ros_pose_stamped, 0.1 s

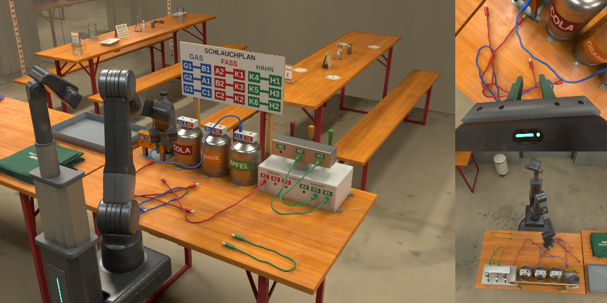R 536 189 190, 28 30 -91, 73 -68 0, 34. Base. Camera -946 -1061 1099, 76 48 -43, 53 -85 -1
pose: {position: {x: 0.5358, y: 0.1889, z: 0.1895}, orientation: {x: -0.896, y: -0.391, z: -0.195, w: 0.083}}
gripper: {position: 0.0341}
base: {forward: 0.0000, left: 0.0000, turn_left: 0.000}

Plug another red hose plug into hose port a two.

pose: {position: {x: 0.5581, y: 0.2286, z: 0.1473}, orientation: {x: -0.870, y: -0.442, z: -0.192, w: 0.099}}
base: {forward: 0.0000, left: 0.0001, turn_left: 0.000}
